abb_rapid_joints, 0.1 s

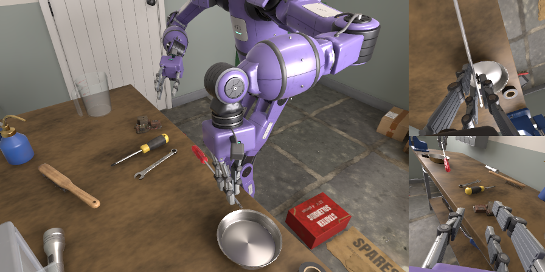R joints 12 60 -37 139 5 -23 -145, 396 -39 88, 62 71 -34, 75 -66 0, 50. L joints 55 87 -40 85 -101 85 89, 540 539 132, 3 19 -98, -97 25 2, 12. Torso joints 500. Camera 844 865 612, -46 -65 -60, -82 57 0
T_ROB_R: MoveAbsJ [11.9,59.6,-37.0,138.9,5.0,-23.3,-145.4], vmax, fine, tool0;
T_ROB_R: g_MoveTo 50.0;
T_ROB_L: MoveAbsJ [54.8,87.1,-39.8,85.5,-100.8,85.2,89.2], vmax, fine, tool0;
T_ROB_L: g_MoveTo 11.9;
Set_torso [500.3];

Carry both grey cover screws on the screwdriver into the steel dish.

T_ROB_R: MoveAbsJ [11.9,59.6,-37.0,138.9,5.1,-23.3,-145.4], vmax, fine, tool0;
T_ROB_L: MoveAbsJ [53.5,86.9,-40.2,79.9,-101.9,82.3,85.6], vmax, fine, tool0;
T_ROB_L: g_MoveTo 0.5;
